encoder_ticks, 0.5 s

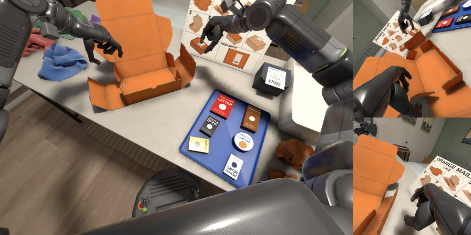R joints 87 59 -66 98 73 -57 43, 610 -252 931, 12 35 -93, 99 3 13, 24, tips 15 20 124, 15 74 125, 6 43 75, -10 40 67, -21 39 59. L joints 84 30 -51 74 86 -83 -36, 614 128 917, 7 1 -100, -31 95 -1, 46, tips 18 -9 119, 16 -91 122, 5 -48 98, -10 -38 83, -20 -36 68. Torso joints 182. Base. Camera 145 -18 1245, 45 -14 -88, -22 -97 4
3037,2725,1301,3167,2880,1397,2538,24,15,20,124,15,74,125,6,43,75,-10,40,67,-21,39,59,3006,2387,1473,2895,3027,1108,1644,46,18,-9,119,16,-91,122,5,-48,98,-10,-38,83,-20,-36,68,182,0,0,2048

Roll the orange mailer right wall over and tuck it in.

3037,2725,1301,3167,2880,1398,2538,24,15,20,124,15,74,125,6,44,74,-10,40,67,-22,39,59,3006,2387,1473,2895,3027,1108,1644,96,16,11,123,21,-106,124,4,-107,125,-13,-106,122,-27,-101,104,182,0,0,2048
